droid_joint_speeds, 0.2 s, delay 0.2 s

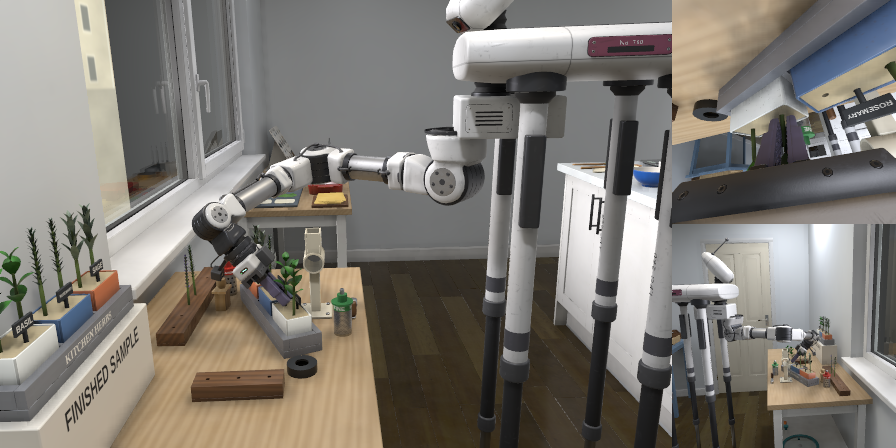R joints 30 93 -102 97 126 -98 -119, 600 146 92, -64 -5 -77, 8 -100 0, 9. Torso joints 666. Base. Camera 320 1207 539, 15 -96 -25, -99 -15 -3

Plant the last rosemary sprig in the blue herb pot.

[-0.11, 0.06, 0.13, -0.31, 0.07, -0.23, -0.09, 0.91, 0.000, 0.000, 0.000, 0.00]
